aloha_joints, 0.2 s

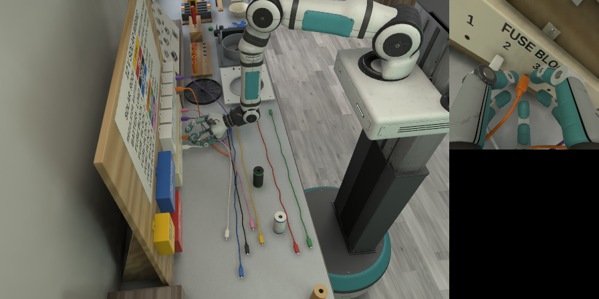R joints 21 78 101 -21 -68 108, 666 -141 104, 93 1 -37, -11 -95 -29, 37, tips 0 -26 147, 25 -8 147, 15 21 147, -17 22 147, -27 -8 146. Torso joints 922. Base. Camera 561 767 1059, -1 -65 -76, -100 8 -5
[0.366, 1.368, 1.760, -0.374, -1.180, 1.890, 0.23, 0.000, -0.026, 0.147, 0.025, -0.008, 0.147, 0.015, 0.021, 0.147, -0.017, 0.022, 0.147, -0.027, -0.008, 0.146, 0.922, 0.000, 0.000, 0.000]

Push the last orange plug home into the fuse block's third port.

[0.373, 1.407, 1.743, -0.379, -1.232, 1.881, 0.12, 0.000, -0.015, 0.147, 0.015, -0.005, 0.147, 0.010, 0.013, 0.147, -0.010, 0.014, 0.147, -0.016, -0.005, 0.147, 0.922, 0.000, 0.000, 0.000]
